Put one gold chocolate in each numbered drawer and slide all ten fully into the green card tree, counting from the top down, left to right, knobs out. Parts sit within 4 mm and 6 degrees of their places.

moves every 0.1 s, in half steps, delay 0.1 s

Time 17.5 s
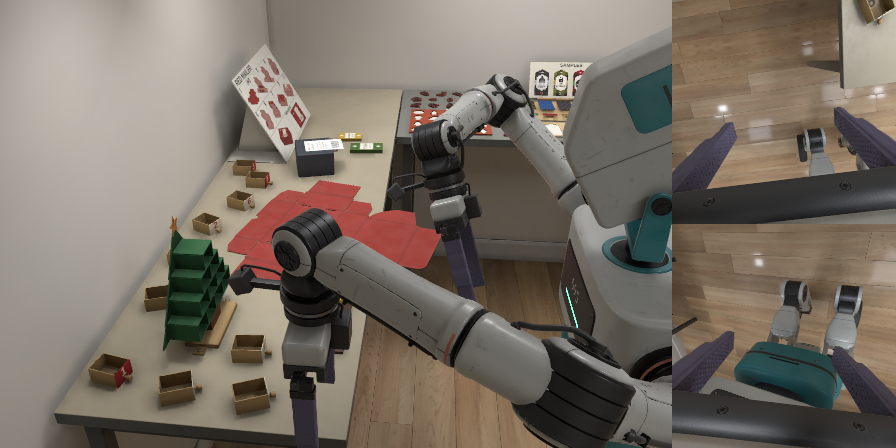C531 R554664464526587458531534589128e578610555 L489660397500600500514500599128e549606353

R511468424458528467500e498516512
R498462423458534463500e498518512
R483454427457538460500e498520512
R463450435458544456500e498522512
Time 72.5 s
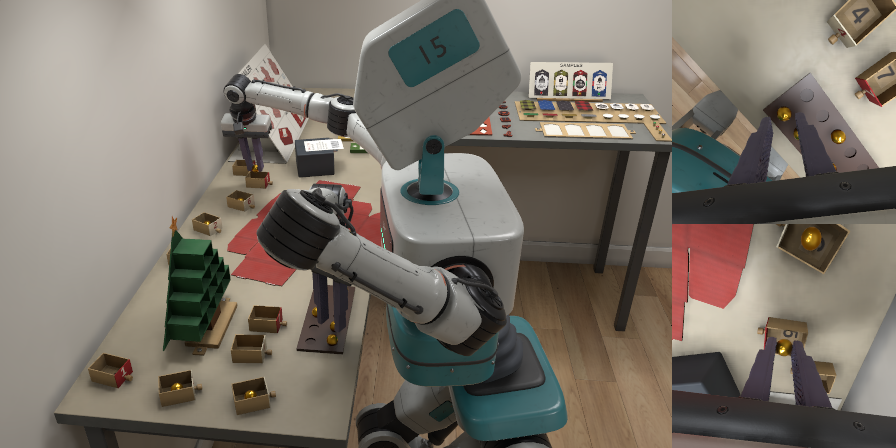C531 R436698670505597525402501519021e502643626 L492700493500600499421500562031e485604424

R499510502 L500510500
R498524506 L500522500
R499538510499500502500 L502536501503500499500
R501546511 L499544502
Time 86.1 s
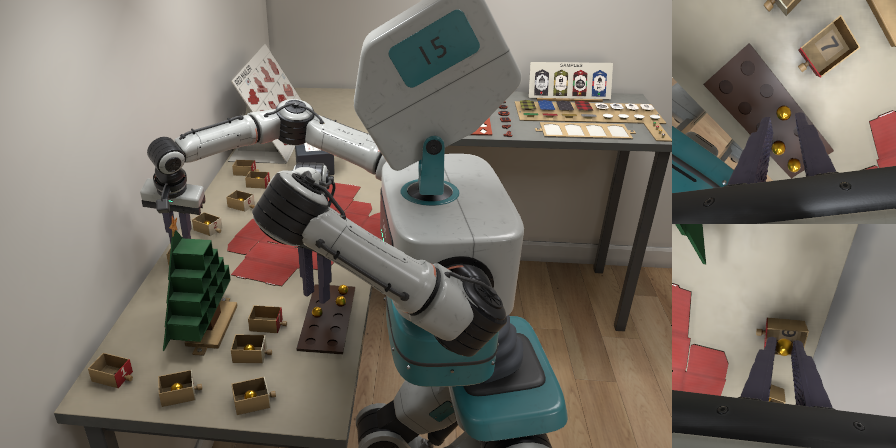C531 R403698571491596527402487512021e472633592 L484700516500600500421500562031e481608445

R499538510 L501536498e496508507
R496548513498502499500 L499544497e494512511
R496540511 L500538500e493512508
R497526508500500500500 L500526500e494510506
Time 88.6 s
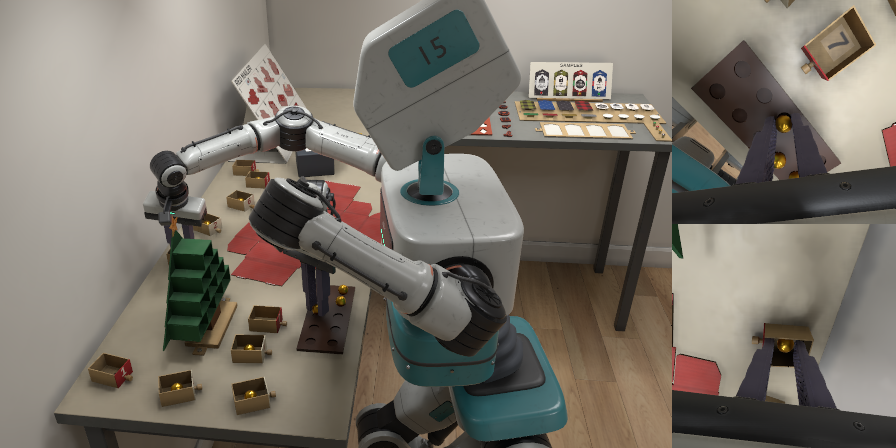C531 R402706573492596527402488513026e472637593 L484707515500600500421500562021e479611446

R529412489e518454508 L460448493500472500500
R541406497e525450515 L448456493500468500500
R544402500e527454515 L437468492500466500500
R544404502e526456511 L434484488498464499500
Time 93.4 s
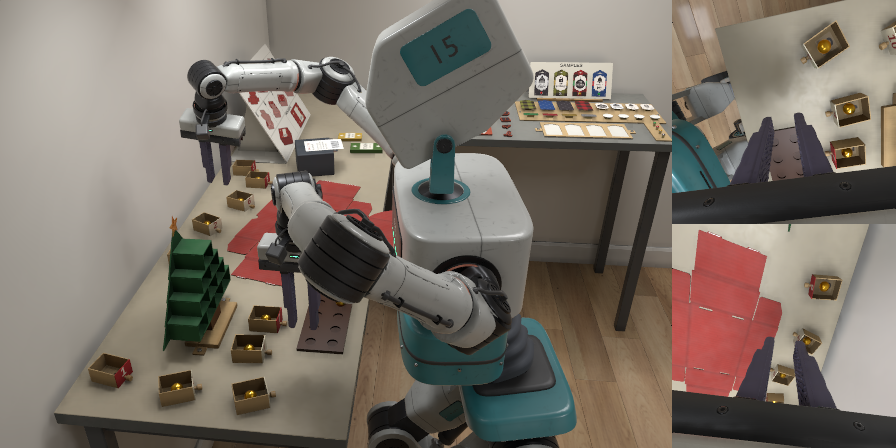C531 R432661579494596528403488519026e495612599 L481684476500600500402500520028e499602403

R503500503 L501500503 B454502443
B448503436
B443503430
B440504425
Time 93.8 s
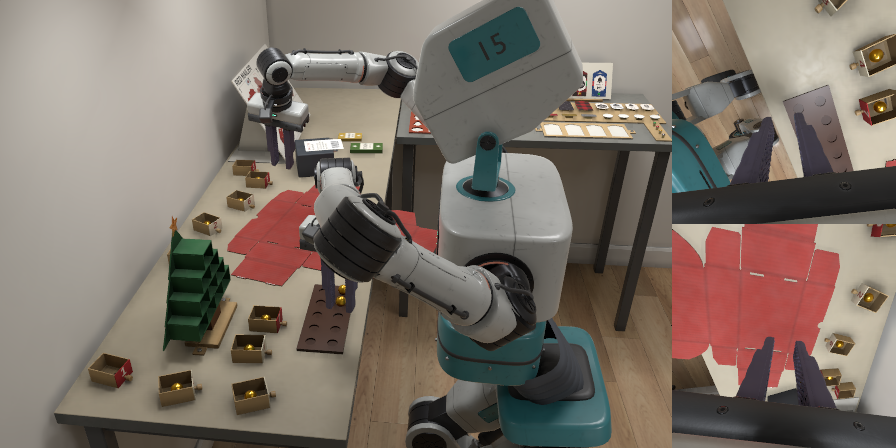C531 R469661599498596528408488536026e532612608 L500684489500600500407500537028e503602414

B438505423
B438505422
B439504424
B441504427
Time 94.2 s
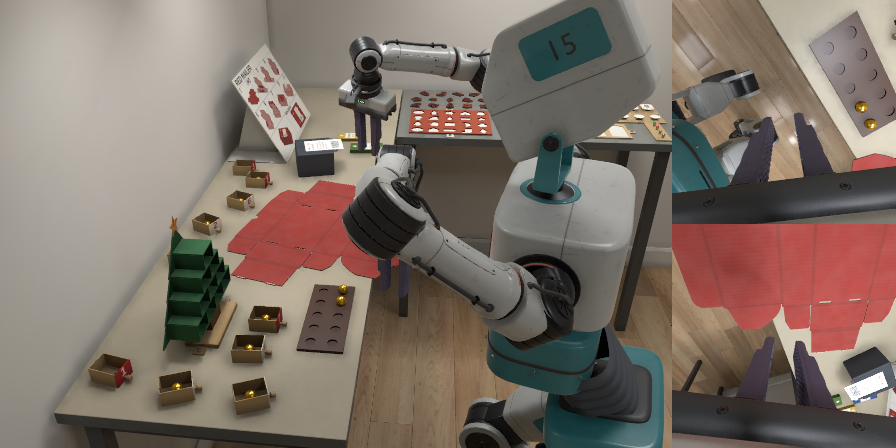C531 R523661614505596528419488557026e585612608 L526684500500600500419500558028e512602426

R500500500 B445504431
B450503437
B456502445
B463502454
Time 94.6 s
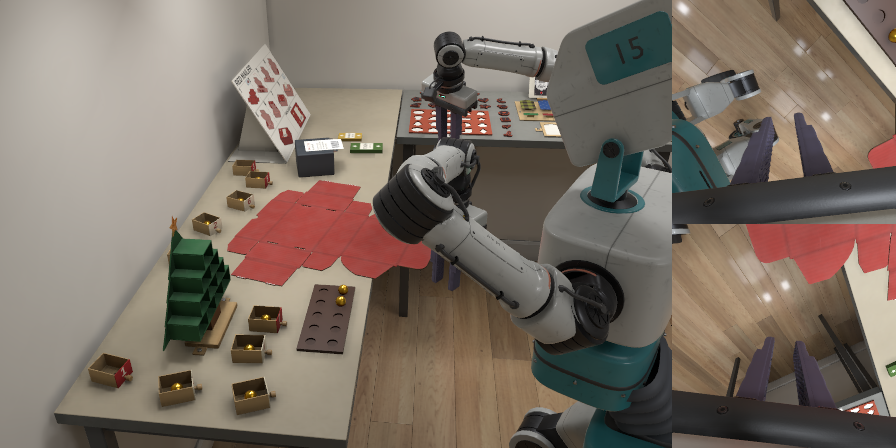C531 R570661617510596526432488572026e632612597 L550684504500600500432500573028e522602435

R496500499 L498500499 B471501463
B480501474
B489500486
R496502501 L498500499 B497500495
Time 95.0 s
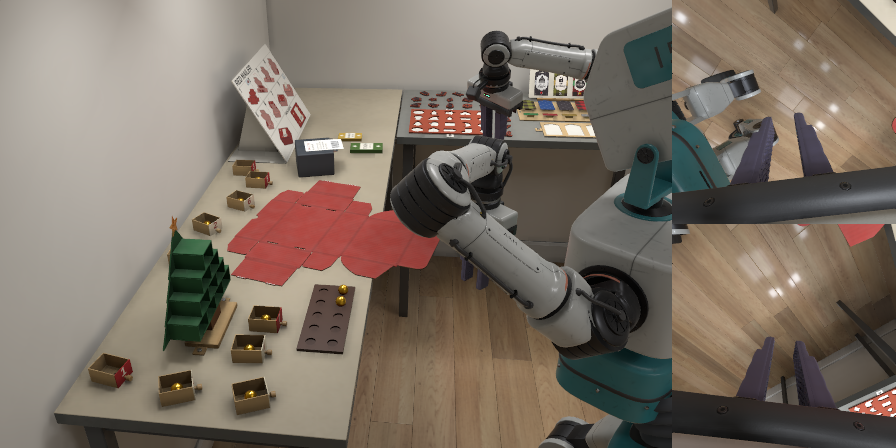C531 R593661614513596525439488579026e656612587 L562684504500600500440500580028e528602438

B504500494
B508500487
B511499478
R504500501 B515499471
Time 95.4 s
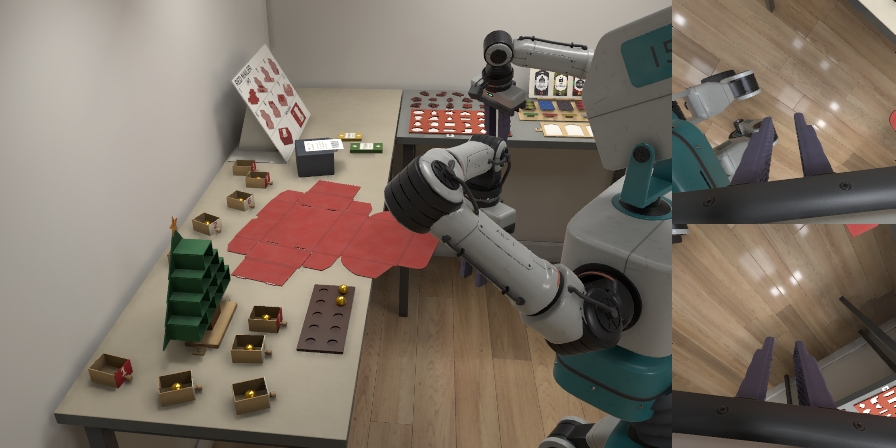C531 R596661617514596525442488580026e658612587 L562684507500600500442500582028e526602441

B519499463
L499502502 B522499456
B525499450
B529499444
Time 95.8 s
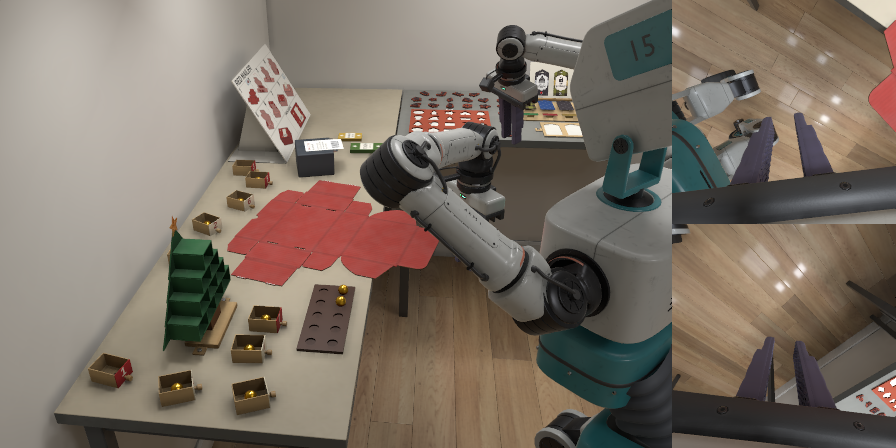C531 R608661627517596523452488587026e666612590 L561684522500600500452500588028e519602459

B532499439
L499500502 B534498434
R502500501 B536497429
L502500501 B538497425
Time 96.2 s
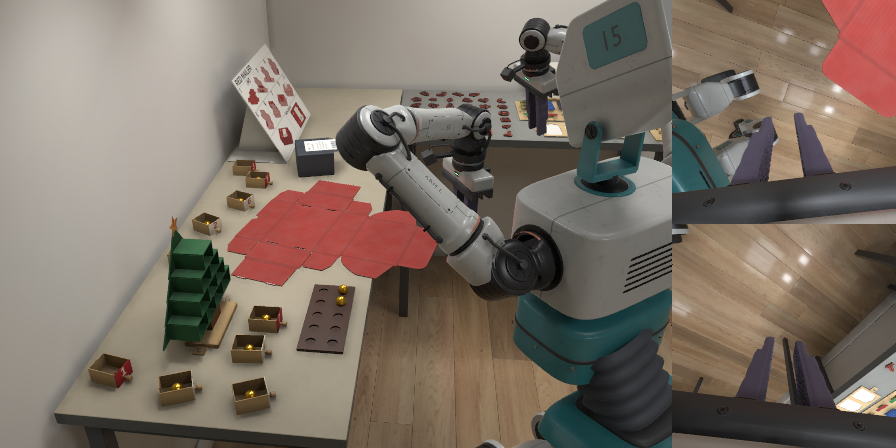C531 R629661640521596519469488594026e678612592 L563684547500600500470500595028e510602491

B540497422
B541497420
R502500501 B542497419
B542497418
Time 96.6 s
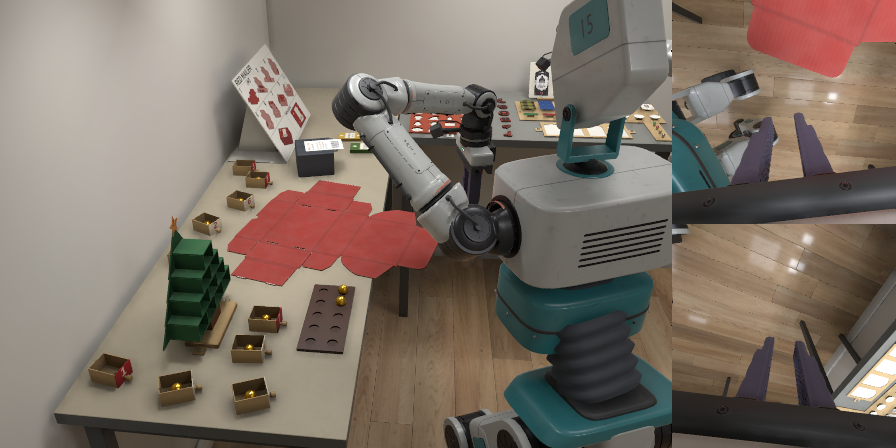C531 R659661650525596514493488599026e695612592 L573684576500600500494500600028e508602534

B542497417
B542497418
B542497419
B541497421
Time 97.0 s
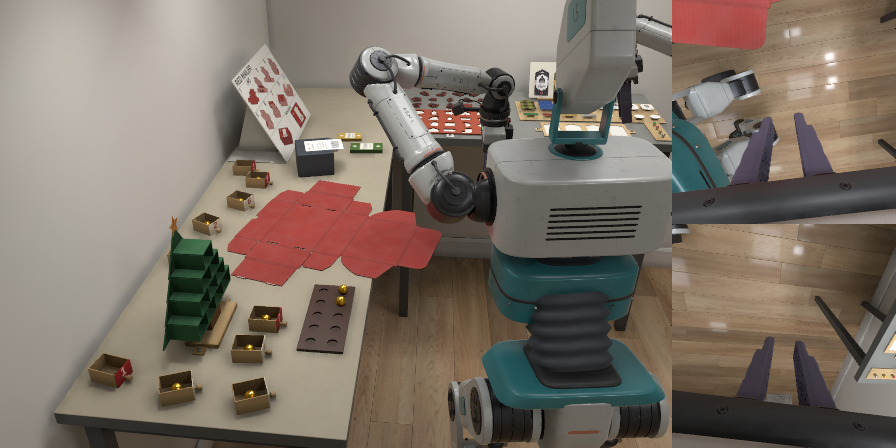C531 R693661653527596507518488598026e713612588 L590684603500600500519500598028e517602579

B539497424
B537497428
B535497431
B533498436
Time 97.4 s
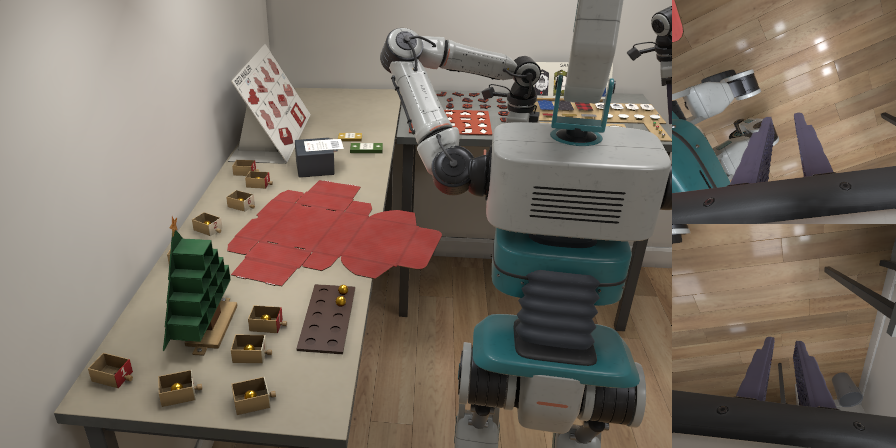C531 R722661649528596501539488591026e728612580 L611684623500600500541500591028e535602617

B530499441
R498500499 B527499447
B524499454
B520499461
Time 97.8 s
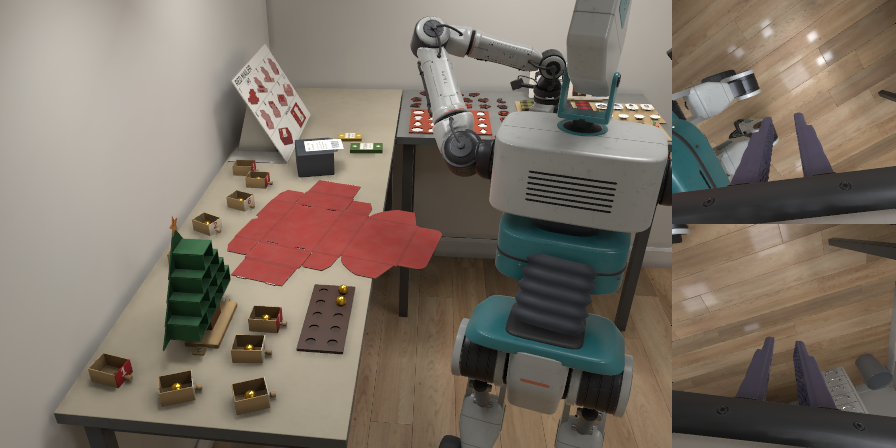C531 R744661641528596496555488583026e737612572 L629684635500600500556500583028e554602643

R497500501 B516499467
B513500474
L498500499 B509500482
R499500502 L497500501 B505500490
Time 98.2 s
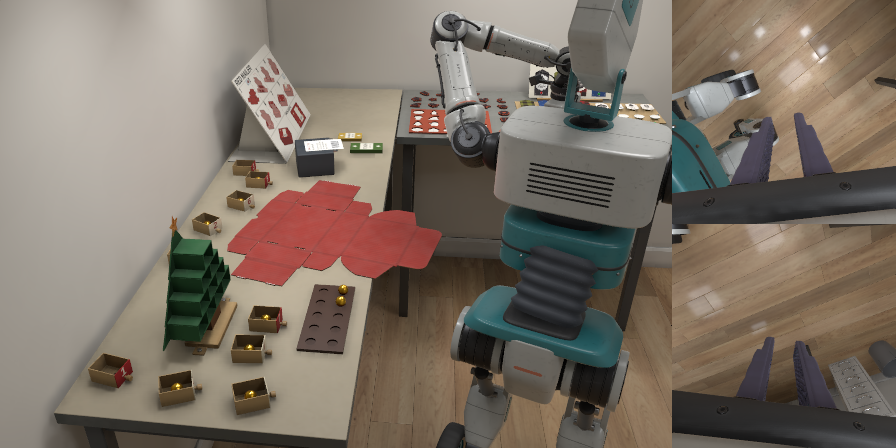C531 R755661635527596493562488577026e742612567 L640684639500600500563500577028e568602656

R499498502 B502500498
B503500505
B506500511
B510500517
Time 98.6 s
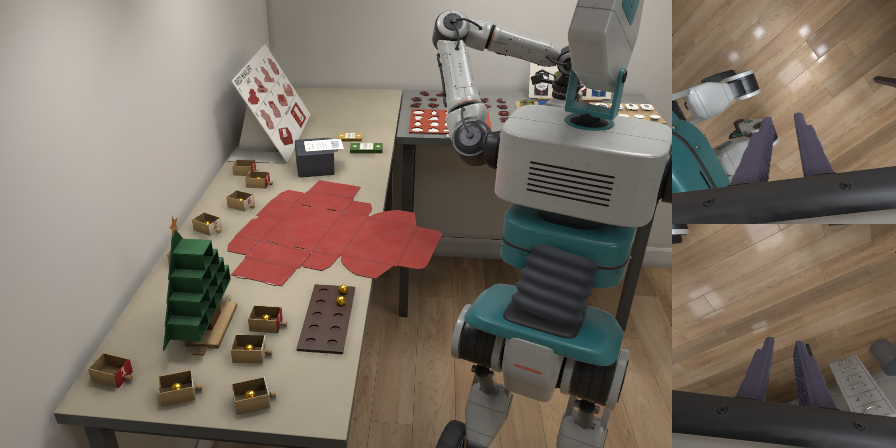C531 R755661636527596493562488577026e743612567 L641684641500600500563500577028e569602658

B513500523
B517501529
R499500502 B520501534
L497500501 B524501540
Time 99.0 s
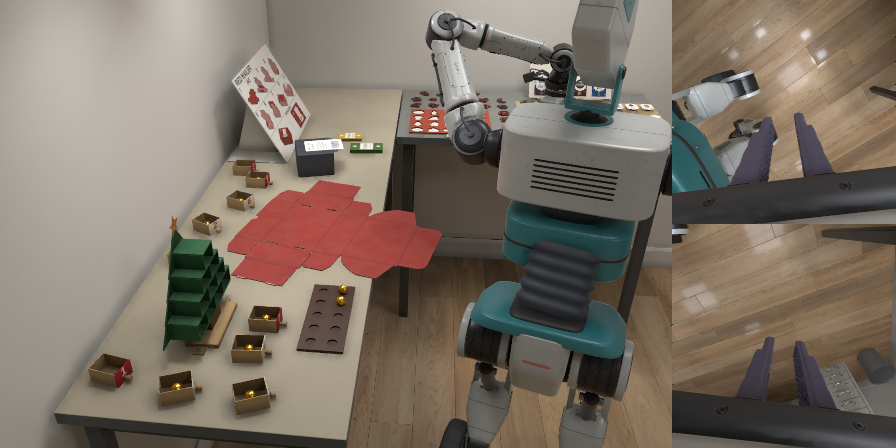C531 R752661652528596495556488582026e745612580 L637684647500600500557500582028e565602659

B527501546
B529501551
R497500501 B532501555
B535502560
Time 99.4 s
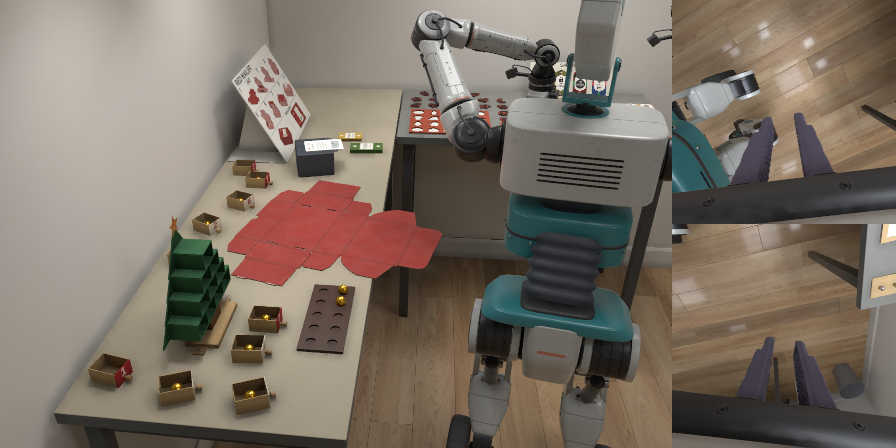C531 R742661680528596499544488589026e746612607 L629684659500600500545500589028e557602660

B537503565
B539503568
B541503572
B543503575
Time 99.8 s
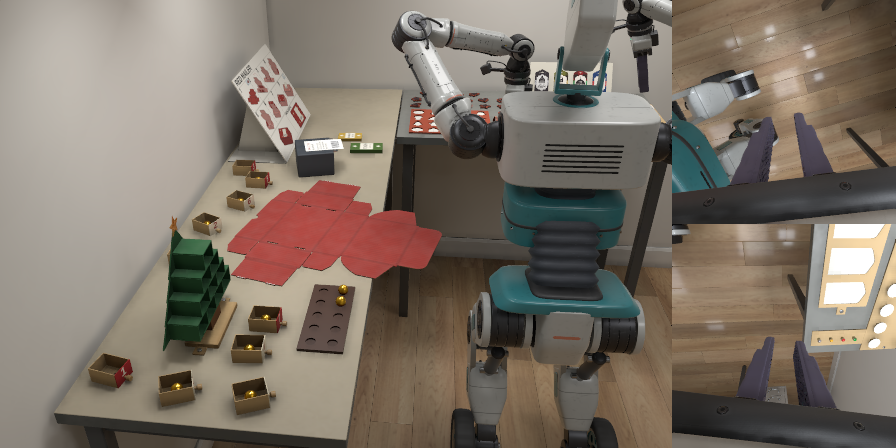C531 R722661717528596505525488596026e740612644 L616684673500600500526500596028e545602660

R499502502 B544503578
B546503580
B547503582
B548504583
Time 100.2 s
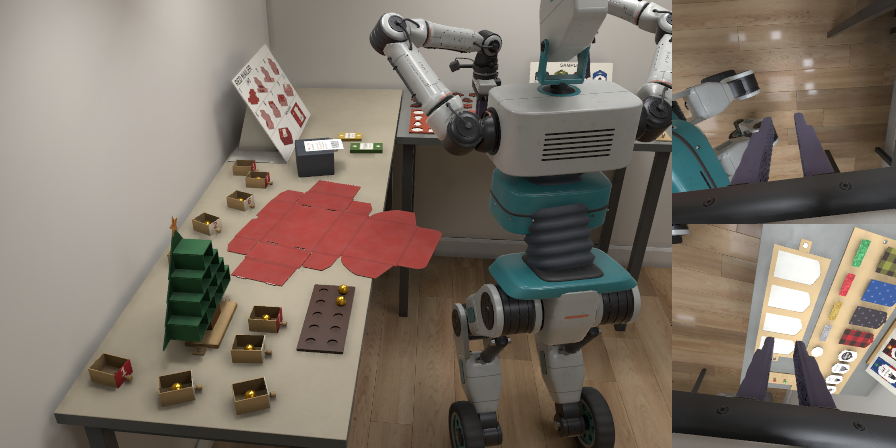C531 R689661754526596511501488599026e725612688 L597684687500600500502500600028e531602657

R498498499 B548504584
B548504584
B548504584
R500500500 B549504584
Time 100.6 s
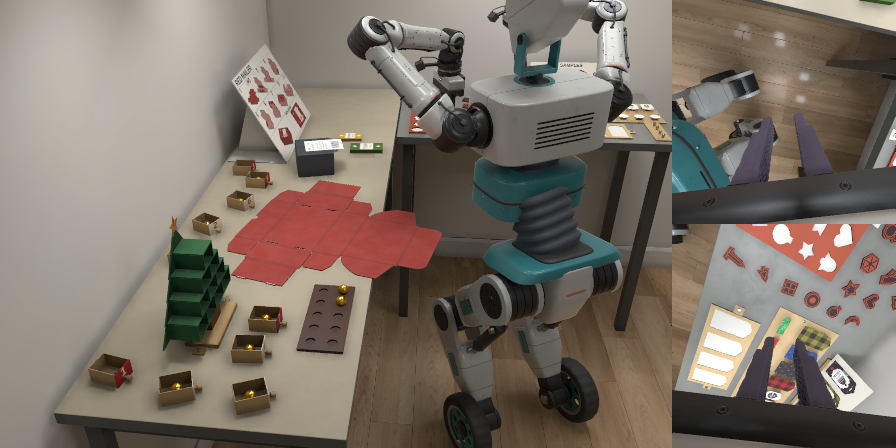C531 R645661784522596517476488596026e696612729 L573684695500600500477500597028e517602650

B548503584
B547503582
B546503580
B545503578
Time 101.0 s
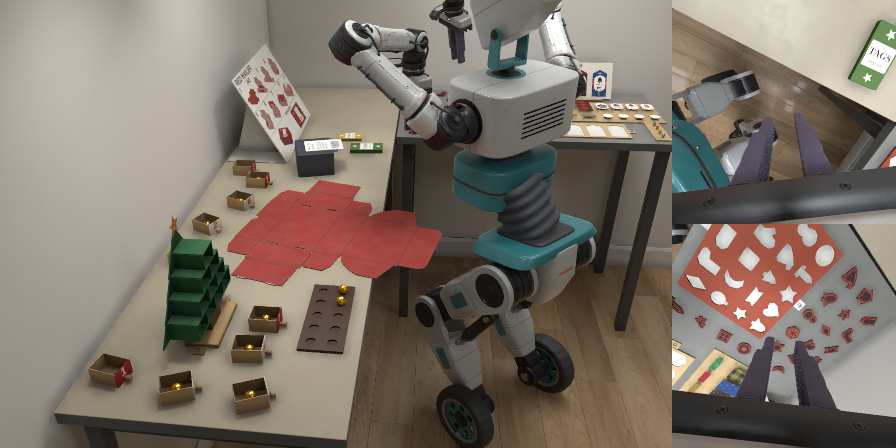C531 R596661802517596522453488587026e659612761 L548684698500600500453500588028e506602639

B543503576
B541503573
B540503569
B538503565
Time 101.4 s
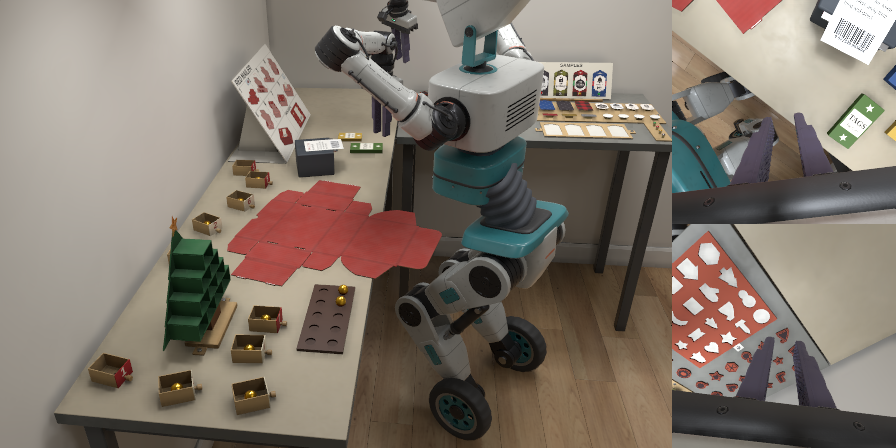C531 R549661806512596526434488574026e619612781 L526684694500600500434500575028e498602628

B535502561
B532501556
B529501551
R502500501 B527501546
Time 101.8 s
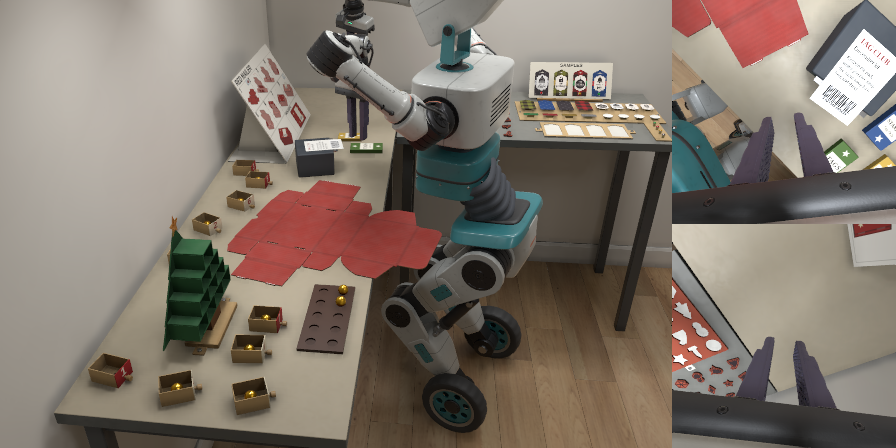C531 R511661802507596527422488561026e583612791 L509684688500600500422500562028e493602617

R502500501 B524501542
B520501536
B517501530
B514500524
